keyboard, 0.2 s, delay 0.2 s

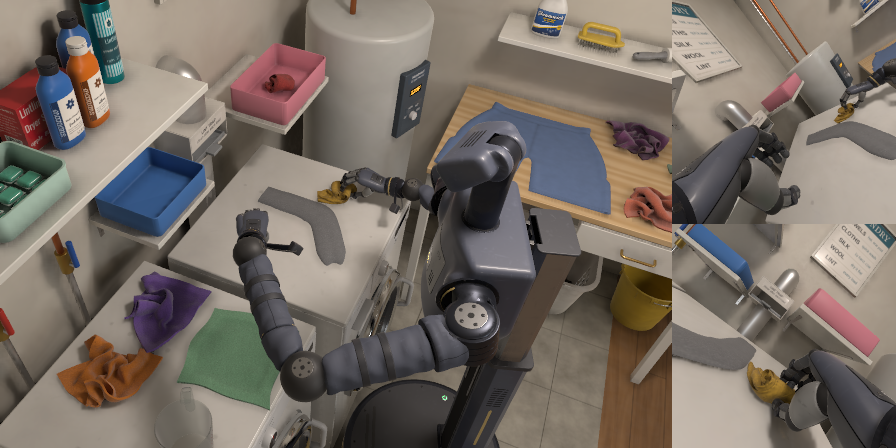R 115 1351 1490, -64 73 23, -69 -68 25, 17, tips 16 33 123, 21 64 125, 4 66 125, -12 61 122, -27 63 109. L -125 1132 1073, -2 90 43, 5 43 -90, 41, tips 15 -19 124, 21 -75 126, 4 -75 126, -13 -75 122, -28 -78 110. Base. Camera 2224, 4 71 70, 100 -6 0

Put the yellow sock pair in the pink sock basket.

R> d1 r1 w1 k1 l2 x17 thumb 0 2 0 index 0 -2 0 middle 0 -1 0 ring 0 -1 0 little 0 -1 0
